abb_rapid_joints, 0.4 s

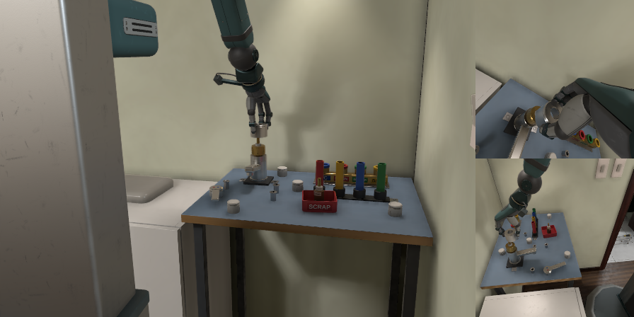R joints 17 66 86 -8 0, 677 -172 1024, 0 0 -100, 96 -29 0, 43, tips 15 17 124, 21 75 126, 4 74 125. Torso joints 937. Base. Camera -522 -373 1231, 95 21 -24, 21 -98 -3
MoveAbsJ [17.0,65.6,85.7,-8.1,0.0], vmax, fine, tool0;
g_MoveTo 42.7;
Set_thumb [15.4,16.8,124.4];
Set_index [20.7,74.8,125.7];
Set_middle [3.6,74.2,125.3];
Set_torso [936.7];
Set_base [0.0,0.0,0.0];

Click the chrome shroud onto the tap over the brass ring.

MoveAbsJ [16.2,70.4,79.7,-6.9,0.0], vmax, fine, tool0;
g_MoveTo 27.7;
Set_thumb [16.3,30.7,122.5];
Set_index [20.3,65.4,124.3];
Set_middle [3.9,69.0,124.1];
